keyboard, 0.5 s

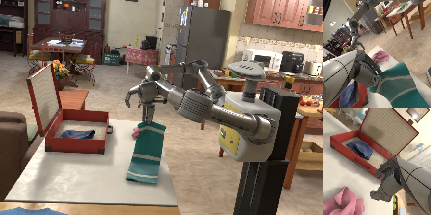R -111 571 1870, 0 100 0, -99 0 -11, 44, tips 14 21 134, 25 81 135, 7 81 135, -11 81 131. L -6 528 1485, 0 99 10, -3 10 -99, 3, tips 17 -43 133, 25 -63 135, 6 -62 135, -11 -58 131. Base. Camera 762, 3 29 96, 99 -11 0

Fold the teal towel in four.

R> x1 L> f28 w19 x3
